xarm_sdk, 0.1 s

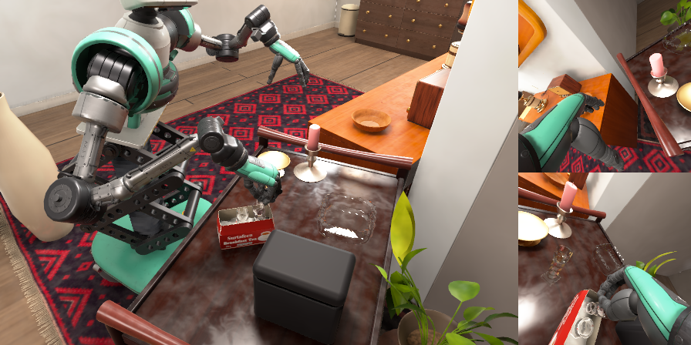R 430 -349 792, 1 -2 -100, 98 22 1, 0, tips 16 46 120, 23 56 124, 6 55 123, -10 43 56, -22 42 51. L 497 138 886, -1 0 -100, -98 18 0, 96, tips 15 12 123, 21 -106 124, 4 -106 125, -13 -107 122, -28 -104 102. Camera 452 -965 1333, -4 80 -60, 100 4 0
right.set_servo_cartesian([430.3, -349.2, 791.6, 179.7, 1.5, 102.6])
right.set_gripper_position(0)
right.move_thumb(16.0, 46.3, 120.4)
right.move_index(22.9, 55.6, 123.7)
right.move_middle(6.1, 54.9, 122.9)
right.move_ring(-9.8, 42.6, 55.9)
right.move_little(-22.0, 42.0, 50.9)
left.set_servo_cartesian([497.1, 137.8, 886.0, 179.7, -0.1, -100.3])
left.set_gripper_position(850)
left.move_thumb(15.1, 12.0, 123.1)
left.move_index(21.1, -105.7, 124.2)
left.move_middle(4.0, -106.2, 125.3)
left.move_ring(-12.5, -106.9, 121.6)
left.move_little(-28.2, -104.4, 102.2)

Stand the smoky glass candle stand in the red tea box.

right.set_servo_cartesian([430.6, -349.5, 791.8, 179.7, 1.5, 102.6])
right.move_thumb(15.0, 37.3, 124.4)
right.move_index(23.9, 58.6, 125.7)
right.move_middle(6.1, 56.9, 125.9)
right.move_ring(-9.8, 40.6, 65.8)
right.move_little(-21.0, 39.0, 59.9)
left.set_servo_cartesian([497.5, 137.6, 885.9, 179.7, -0.1, -100.3])
